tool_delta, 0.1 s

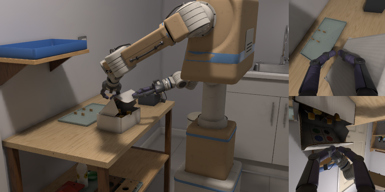R -43 403 1444, -94 29 -18, 19 0 -98, 4, tips 0 -10 146, 0 10 146. L -177 432 1503, -20 71 68, 98 18 9, 3, tips 0 10 147, 0 -10 146. Base. Camera 574, 0 27 96, 100 0 0

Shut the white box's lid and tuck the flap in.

R514499505500493500501t500500499i500500500 L498504499500501500501t500501500i500500500
